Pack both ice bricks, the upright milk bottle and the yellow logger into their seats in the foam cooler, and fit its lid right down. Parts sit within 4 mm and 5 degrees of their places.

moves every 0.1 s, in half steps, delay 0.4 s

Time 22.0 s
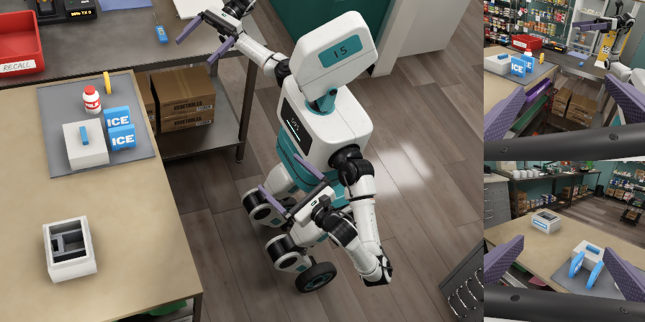C552 R485781576439529426423499563128e519827662 L553798474440513579572465560128e635852425

hold
B500500503
B501500510
B502500520
R500500498 B503500530
B503500539
R500500498 L502500500 B504500548
B505500556
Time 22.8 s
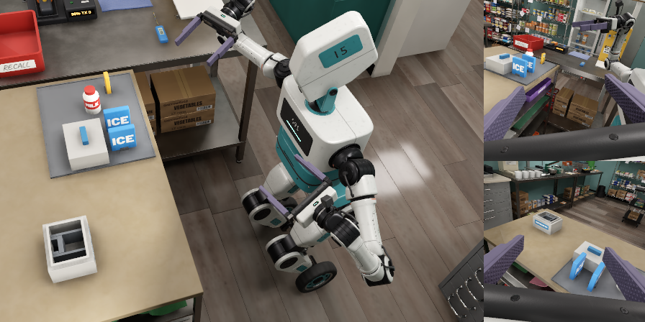C552 R485781574441529425421499562128e517827661 L555798473439513578571465561128e637852425

B506500563
R500500498 L500500498 B506501568
B506501573
L502500500 B507501577
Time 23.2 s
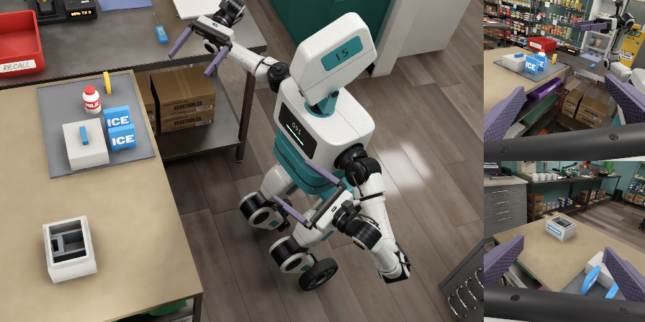C552 R482781557451529418414499551128e505827649 L565798466429513570562465570128e650852428

B507500580
B507500580
B507500580
B507501578
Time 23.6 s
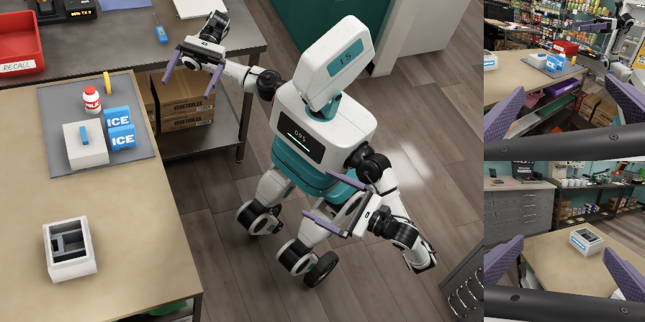C552 R482781532467529410406499535128e486827624 L580798458418513556548465580128e673852438

B507501576
B506501572
B506500566
B505500560
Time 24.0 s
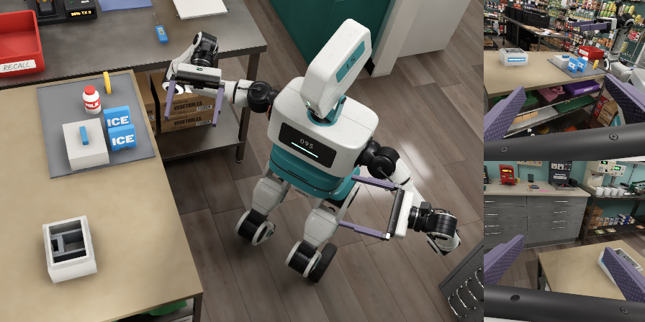C552 R490781497492529405400499508128e470827591 L604798452406513531525465590128e697852456

B505500553
B504500544
R500500502 B503500535
R498500502 L498500500 B502500526
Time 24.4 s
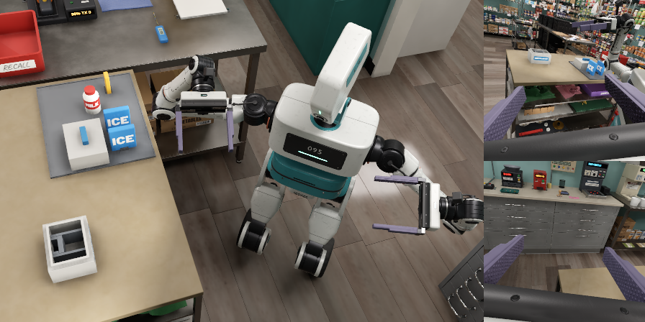C552 R501781475510529405401499489128e463827558 L622798452402513513508465593128e714852476

L498500500 B501500517
R498500500 L498500498
hold
R498500502
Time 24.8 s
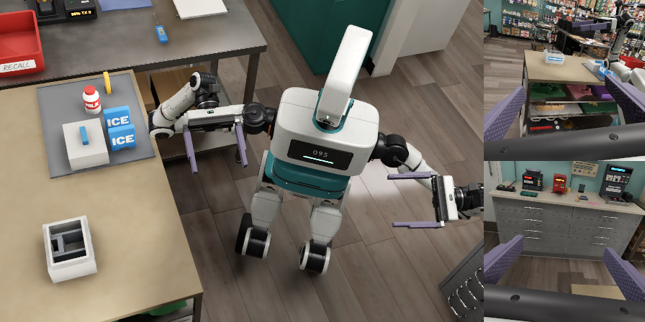C552 R512781459524529407403499474128e463827538 L635798454401513498494465593128e723852491

hold
hold
R487506506502506500460
R470514513504512497460
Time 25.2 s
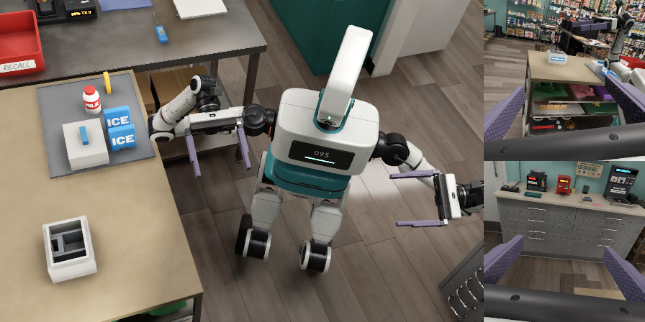C552 R514781457526529408404499473128e463827533 L637798455401513496492465593128e724852494

R447526525506522497460
R429538536508532497500e501526520
R418544543509536494460e505536503
R414546546511538494465e503530518
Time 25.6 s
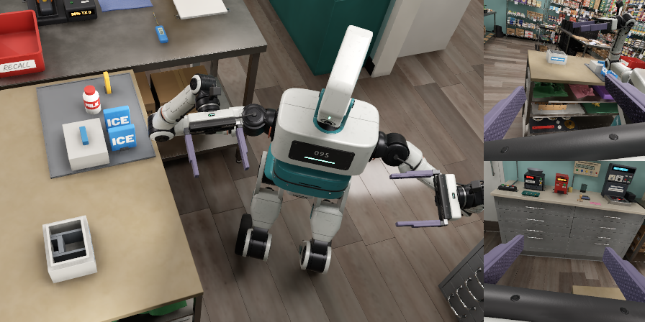C552 R512782458523530407403500475128e463827535 L637798455401513496492465593128e724852494

R413546550513538494500e501522534
R414544556512538496500e502524538
R412544560512538496500e504526536
R413544562512538496500e506524536
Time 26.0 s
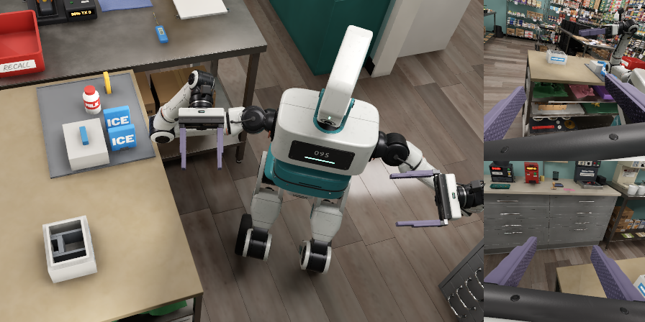C552 R496790466504534406400505498088e463834538 L637798455401513496492465593128e724852494

R423540561512534496500e507516545
R434536557512532496500e505514560
R440532556510530496500e509512567
R443532560510528496500e513514569
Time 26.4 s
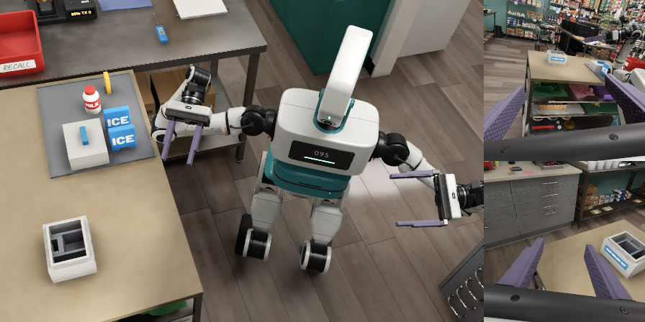C552 R478799478480541411404507526066e464841545 L637798455401513496492465593128e724852494

R443534564510530496500e519510568
R440538570509534494500e523514571
R438542581509536494500e530516574
R439544589509536494500e536518573
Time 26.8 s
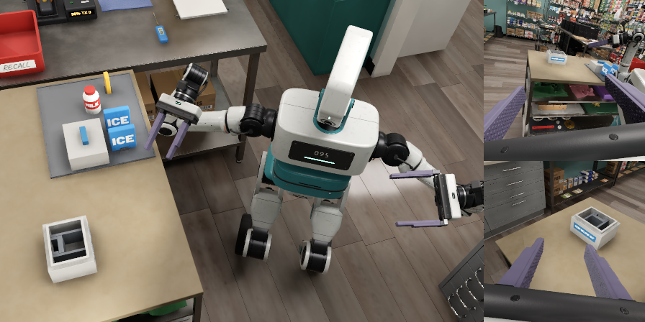C552 R465806489463547419411508545066e466845556 L637798455401513496492465593128e724852494

R442542592512538496500e537516567
R446542594512538496500e541514564
R450544595511538494500e547510569
R456544596509538494500e559502580
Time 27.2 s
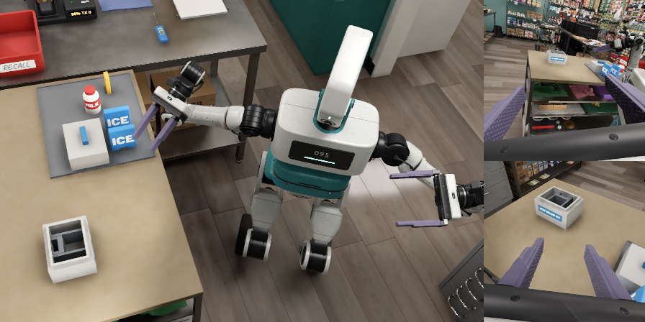C552 R452814504448553433425507565066e471848572 L637798455401513496492465593128e724852494

R460542595509536494500e558500570
R470532578508528497500
R480522552506520497500
R492512528504512499500
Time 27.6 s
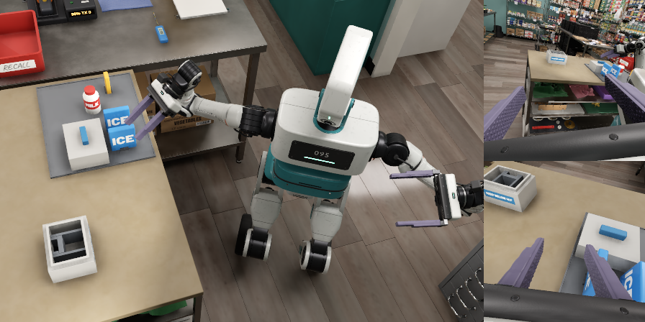C552 R439825527433561457449504586066e480852587 L637798455401513496492465593128e724852494

hold
R500502500
hold
hold
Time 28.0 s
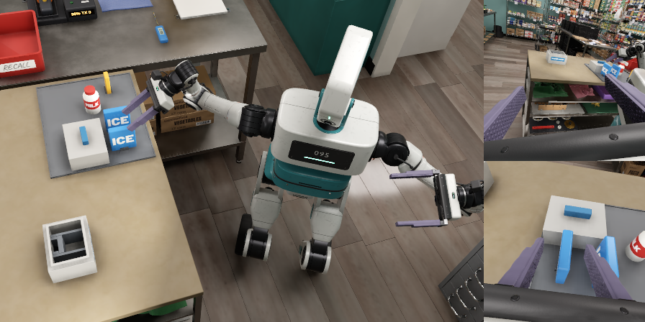C552 R433831542428564473466501594066e490853597 L637798455401513496492465593128e724852494

R498504498
R491512497
R483526495
R476538492500498500500
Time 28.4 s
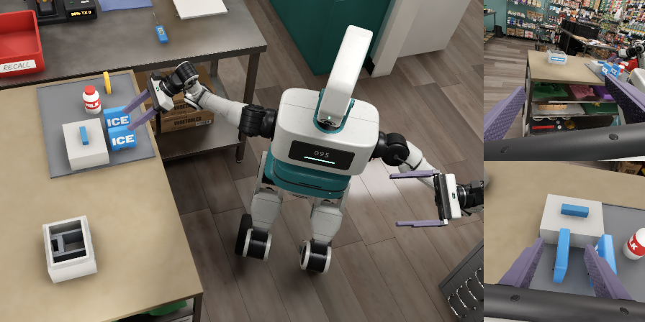C552 R433831542427564474467500594066e490853597 L637798455401513496492465593128e724852494

R476540492
R479536493
R483528493
R487520494
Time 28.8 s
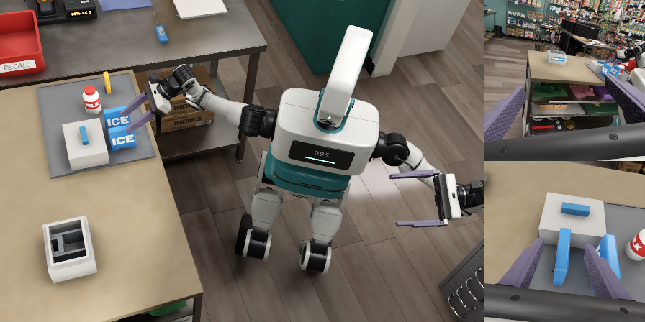C552 R430835542428564474467500594066e492854598 L637798455401513496492465593128e724852494

R493512497
hold
R500502500
hold
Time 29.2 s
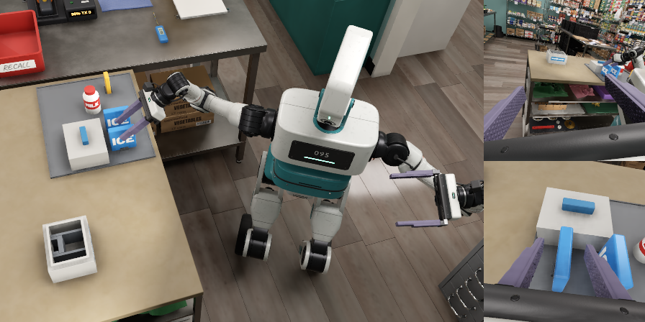C552 R426842540428564474466500594066e496858599 L637798455401513496492465593128e724852494

R500500500500500500460
R500498500500500500460
R500500500500500500460
R500500500500500498460
R500500500500500500460
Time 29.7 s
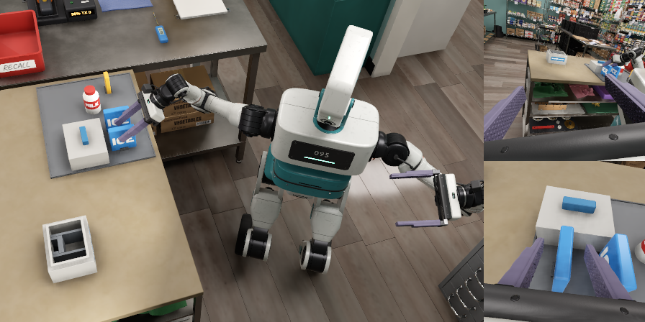C552 R425844540428564474466500594066e496859599 L637798455401513496492465593128e724852494

R500500500500500500500
hold
hold
hold
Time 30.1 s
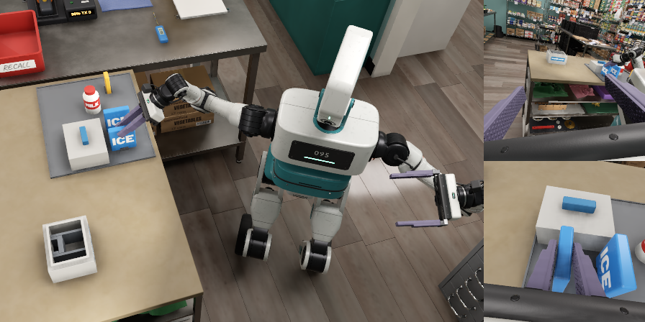C552 R425844540428564474466500594026e496859599 L637798455401513496492465593128e724852494

R500488500
R500472500
R499446496
R498422490500500502500
